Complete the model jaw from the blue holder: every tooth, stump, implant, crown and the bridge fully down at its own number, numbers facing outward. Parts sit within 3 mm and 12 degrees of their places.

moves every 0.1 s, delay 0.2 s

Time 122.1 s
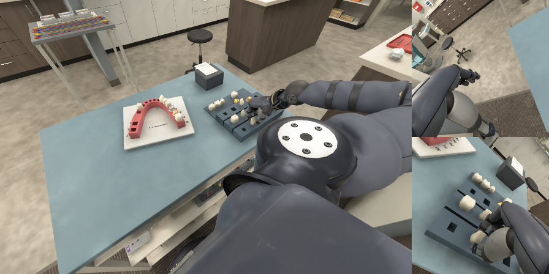C552 R549624370500600500440500580006t516530624i516559626m506544569r490540561l479540555e612542297 L383562247500600500579500438096t515512623i521394624m504394625r487393622l472396602e384549161 E448552

R499482500t501510497m500500497l500501498e501497494
R498480500499502500500m500500497e502497493
R494474502500505500500m500501498r500501499l500501499e499496498
R488470504500507500500m500501498l500501499e498495503
R475471508500509500500e495499518
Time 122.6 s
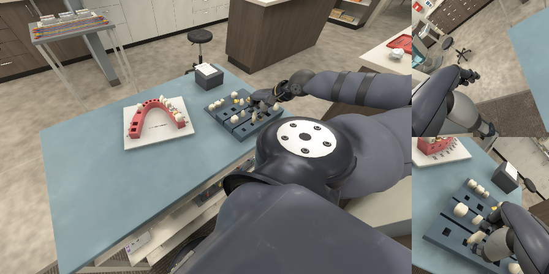C552 R549615371500600500441500581006t515530624i516559626m506544564r490541557l478541552e612540294 L383562247500600500579500438096t515512623i521394624m504394625r487393622l472396602e384549161 E448552

R462477513500511500500r500501499e492504534
R455487516500512500500e486508547
R452495517500512500500e480511554
R451499517500512500500e474513557
R450500517500512500500e468513557
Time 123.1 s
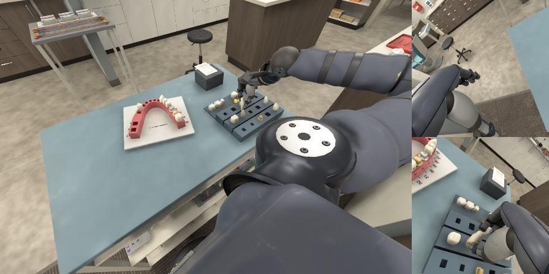C552 R533602376500600500456500590007t515530624i516559626m506545563r490542556l478542551e608540307 L383562247500600500579500438096t515512623i521394624m504394625r487393622l472396602e384549161 E448552

R450500517500512500500e462514555
R450500516500512500500
R450500516501512500500
R450500516501512500500
R451500516500512500500
